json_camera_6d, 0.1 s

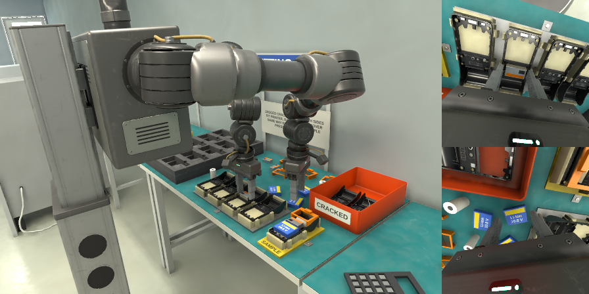R 252 146 1019, 8 94 34, -53 33 -78, 61. L 83 151 1034, 8 94 34, -58 -24 78, 49. Base. Camera 553, -8 -94 -34
{"right": {"position": [0.252, 0.146, 1.019], "rotation": [0.844, 0.118, -0.523, -0.530, 0.327, -0.782], "gripper": 0.061}, "left": {"position": [0.083, 0.151, 1.034], "rotation": [-0.814, 0.254, -0.522, -0.576, -0.237, 0.782], "gripper": 0.049}, "base": [0.000, 0.000, 0.000]}

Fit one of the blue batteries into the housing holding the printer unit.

{"right": {"position": [0.251, 0.146, 1.019], "rotation": [0.844, 0.118, -0.523, -0.530, 0.327, -0.782], "gripper": 0.061}, "left": {"position": [0.082, 0.139, 1.030], "rotation": [-0.814, 0.254, -0.523, -0.576, -0.237, 0.782], "gripper": 0.049}, "base": [0.000, 0.000, 0.000]}
